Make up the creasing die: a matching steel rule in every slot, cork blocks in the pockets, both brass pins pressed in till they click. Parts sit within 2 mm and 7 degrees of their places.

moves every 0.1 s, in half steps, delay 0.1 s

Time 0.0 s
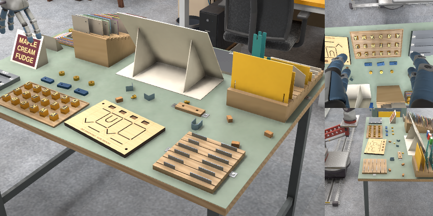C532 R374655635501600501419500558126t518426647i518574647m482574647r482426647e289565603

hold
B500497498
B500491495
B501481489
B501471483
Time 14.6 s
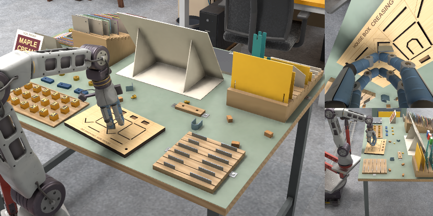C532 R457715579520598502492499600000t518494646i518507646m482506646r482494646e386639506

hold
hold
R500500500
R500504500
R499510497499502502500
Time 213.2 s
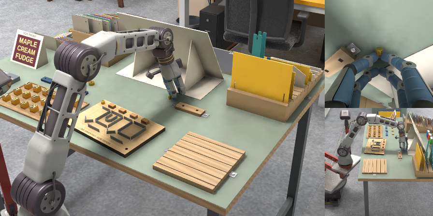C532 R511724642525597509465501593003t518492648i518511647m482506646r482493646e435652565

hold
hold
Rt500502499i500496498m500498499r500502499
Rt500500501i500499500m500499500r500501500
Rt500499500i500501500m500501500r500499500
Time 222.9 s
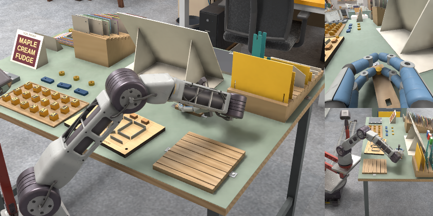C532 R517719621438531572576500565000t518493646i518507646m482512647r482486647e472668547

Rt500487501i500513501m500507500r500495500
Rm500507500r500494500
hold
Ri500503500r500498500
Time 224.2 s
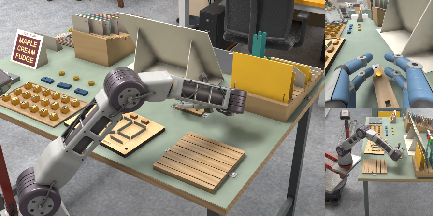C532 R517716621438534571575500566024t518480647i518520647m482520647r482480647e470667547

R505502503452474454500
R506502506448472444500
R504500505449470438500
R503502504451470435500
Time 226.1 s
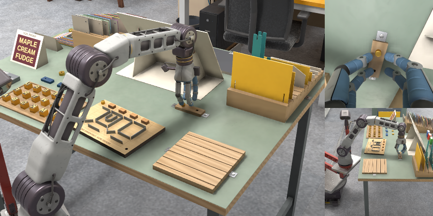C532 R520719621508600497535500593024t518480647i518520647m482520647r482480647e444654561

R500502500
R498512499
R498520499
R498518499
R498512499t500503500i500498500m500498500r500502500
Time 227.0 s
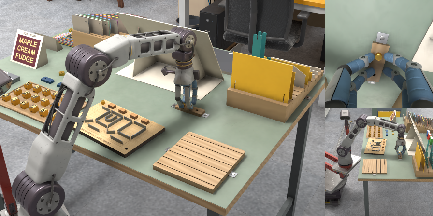C532 R520723621508600497536500593017t518485647i518517647m482516647r482484647e444654561

Rt500506500i500495500m500495500r500505500
R502504501t500501499i500499500m500495500r500505500
Rm500495500r500506500
Ri500500499m500495500r500506500
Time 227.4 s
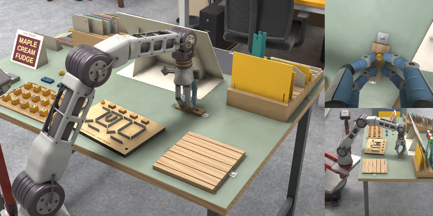C532 R520722620508600497535500593012t518488648i518515647m482511647r482489647e444654561

Rm500495500r500506500
Rt500504499i500496499m500496498r500504498
Rt500508497i500489496m500491495r500509495
Rt500512495i500483493m500485491r500514491
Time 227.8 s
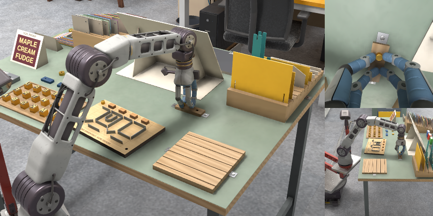C532 R520723621508600497535500593013t518487647i518515646m482507647r482494647e444654561

Rt500512495i500483493r500515492
hold
R500496500
R500488500
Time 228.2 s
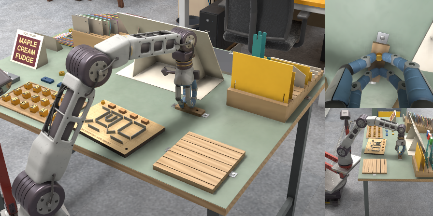C532 R520723620508600497535500593010t518488646i518514646m482506645r482495646e444654561

R500476500t500509496i500486495m500489495r500512494
R500474500t500506498i500491497m500494497r500507497
R500482500t500505498i500493498m500495498r500505498
hold
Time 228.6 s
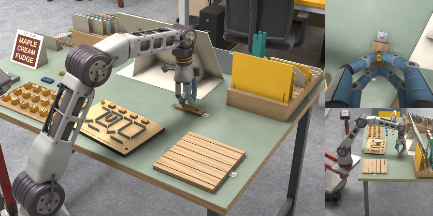C532 R520719620508600497535500593010t518488646i518514646m482506645r482495646e444653561

hold
hold
R490488485500502500500t500506498i500491497m500493497r500507497
R475478466501504498500
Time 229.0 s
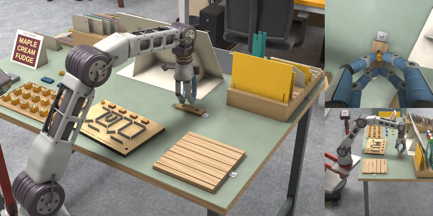C532 R520718621508600497535500593011t518488646i518514646m482507646r482494646e444653561

R451480435501506498500
R430494407500510500500
R418496391501512498500t500507497i500490496m500492496r500508496
R415498388501514498500t500508496i500488495m500490495r500510495
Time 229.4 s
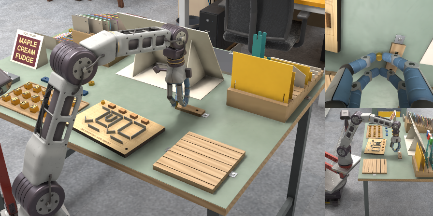C532 R510715607509600497540499592010t518488647i518514646m482507646r482495646e433645550

R414498387500514500500t500510495i500486494m500488494r500512494
R414500387500512500500t500511495i500484493m500486493r500513493
R415498388498512499500t500512495i500482493m500485493r500515492
R415498388498512499500t500513494i500480491m500483491r500517491
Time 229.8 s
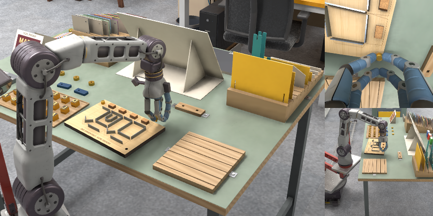C532 R492715583510599497549498587010t518489646i518514646m482506645r482495645e411637531

R416498391500512500500
R423500399500512500500
R444508424499510502500
R464516453499506502500
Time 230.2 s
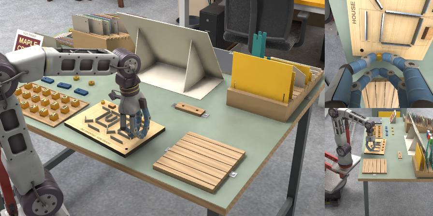C532 R475715560511599497556496583009t518489646i518513646m482506645r482495645e387638516

R485514478
Rt500509496i500487495m500489495r500511495
Rt500506498i500492497m500494498r500506497
hold
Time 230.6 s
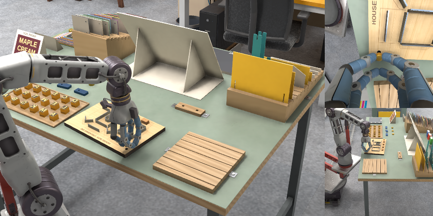C532 R470718553510599496558497581009t518489646i518514646m482506645r482495645e381639514

Rt500506498i500491497
hold
hold
hold
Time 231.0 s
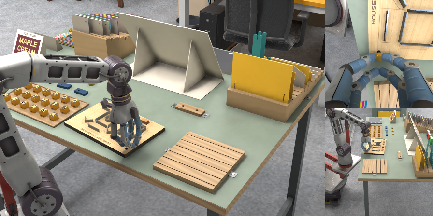C532 R470717553510599496558497581010t518488647i518514646m482506646r482494645e381639514

R500506500498500499500t500509496i500487495m500489495r500511495
R498510499496500500500t500510496i500485494m500487494r500512494
R499512502r500513494
R499510502
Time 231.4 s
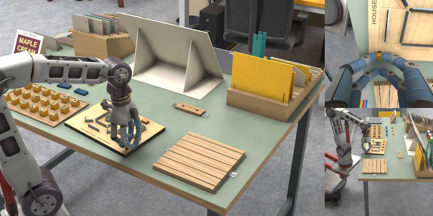C532 R470719553510599494558499581010t518488646i518514646m482506645r482495645e382638514

R500508500
R500508500
R500514500
R500516500t500513494i500482492m500485492r500516492
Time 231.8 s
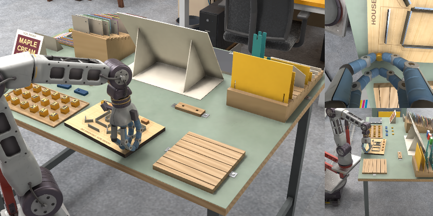C532 R470721553510599494558499581009t518488646i518513646m482506645r482495645e382638514

Rt500515493i500479491m500482490r500519490
R501510498t500517492i500477489m500479488r500522488
Rt500518491i500474487m500476486r500524486
R500508500t500520490i500471485m500473484r500527484
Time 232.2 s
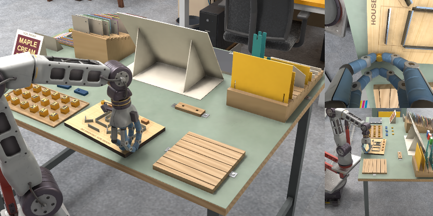C532 R470722553510599495558499581008t518489646i518513645m482506645r482495645e383638514

Rt500516492i500476489m500478488r500522487
R500502500t500506498i500492497m500492497r500508497
R500496500t500499500i500500501m500501500r500499500
R500496500i500501500
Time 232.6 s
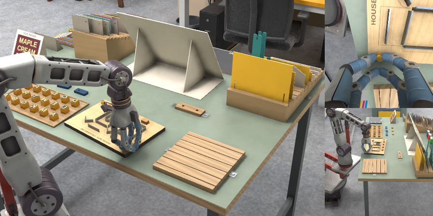C532 R470721553510599495558499581009t518488646i518514646m482506646r482495646e383638514

Rt500499500m500501500
R501496498i500500499r500500499
R501492498502500501500t500498499i500502499m500502499r500498499
R504486497506500510500t500495499i500506500m500507500r500493500
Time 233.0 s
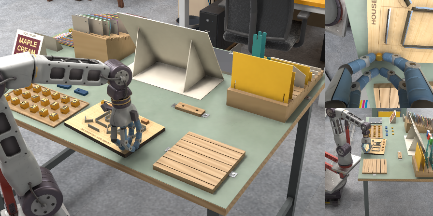C532 R470721553510599494558499581013t518486647i518515646m482508646r482493646e382638514

R507482499510500519500t500494500i500506500m500509500r500490501
R507486499508500515500t500497501i500504501m500508501
R503494499503500506500i500500501m500505501r500494501
R500500500
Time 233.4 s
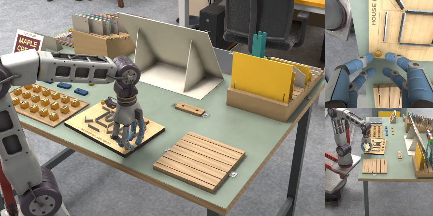C532 R471717553501600500558500581024t518481646i518521646m482516646r482484646e385638517

Rt500501500i500499500m500500501r500501500
R500502500t500505500i500496500m500496500r500504500
Rt500505500i500495500m500495500
R500502500t500505500i500495500m500495500r500504500
Rt500505500i500495500m500495500r500504500
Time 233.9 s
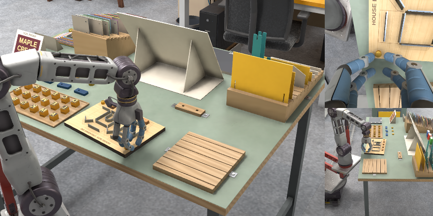C532 R471718553500600500558500581016t518485647i518518647m482514647r482486646e386638517

Rt500505500i500495500m500495500r500504500
Rt500505500i500495500m500495500r500504500
Rt500505500i500495500m500495500r500505500
Rt500505500i500494500m500495500r500505500
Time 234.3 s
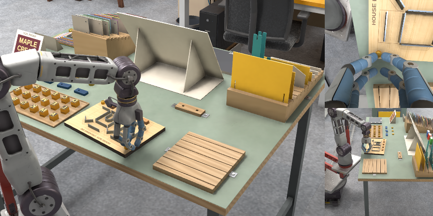C532 R471718553500600500558500581005t518491647i518512647m482509647r482490646e386638517

Ri500495500r500505500
Rt500501499i500498499m500498499r500501499
Rt500506498i500492497m500492497r500508497
Rt500505498i500493497r500506497
hold
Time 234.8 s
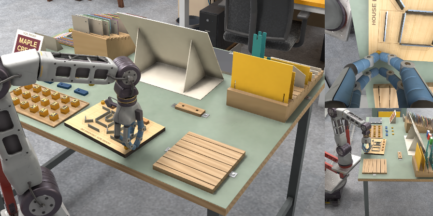C532 R471718553500600500558500581000t518495647i518508647m482506647r482493647e386638517

hold
R498504499m500494497
R498508499
R500512500i500494497
R500516500i500495498
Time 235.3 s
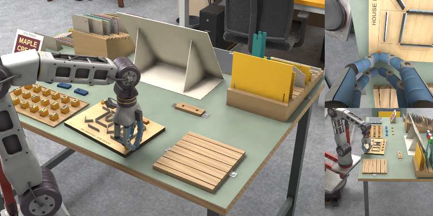C532 R471719553500600500558500581000t518496647i518507647m482505647r482493647e386638517

R501524498t500508496i500488495m500488494r500512494
R500526500t500513493i500481491m500481490r500519490
R500520500t500514493i500479490m500479489r500521489
Rr500520490
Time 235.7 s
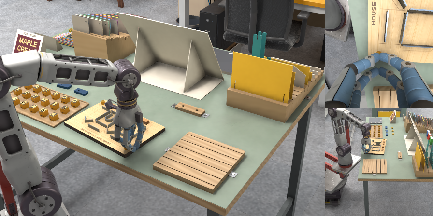C532 R471720553500600501558499581000t519497646i518508646m482504646r482494646e386638517

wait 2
R500506500t500510495i500482492m500483491r500517491
R500494500t500500498i500494497m500496496r500505496
R500482500t500488501i500507500m500510500r500492500
R498470499500500500500t500496501i500501501m500503501r500498501
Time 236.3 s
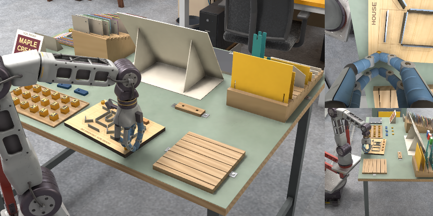C532 R471719553500600500558500581000t519495646i518507646m482505646r482493646e386638517

R491460495t500495501i500504501m500505501r500496501
R478452490t500496500i500505501m500506501r500495501
R456446481t500492500i500508500m500509500r500492500
R437442473t500489500i500511500m500511500r500489500
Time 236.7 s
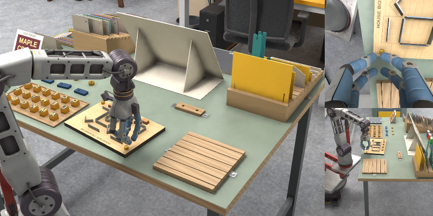C532 R467710552500600500558500581009t519487646i518512646m482512647r482488646e382638516

R430432469t500489500i500512500m500512500r500488500
R432428470t500489500i500513500m500512500r500487500
R448442478t500491500i500511500m500510500r500489500
R468462487t500494500i500507500m500507500
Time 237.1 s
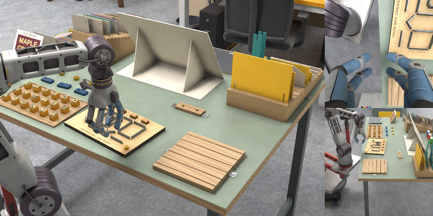C532 R453696545500600500558499581035t519474647i518525647m482525647r482475647e368642510

R485484494
hold
hold
R502500501
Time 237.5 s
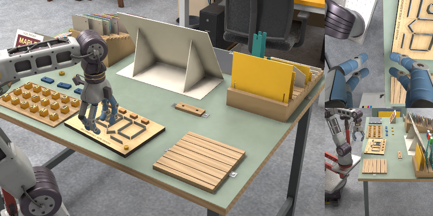C532 R450693544500600500558500581045t519470647i518530647m482530647r482469647e364644508

hold
hold
hold
hold
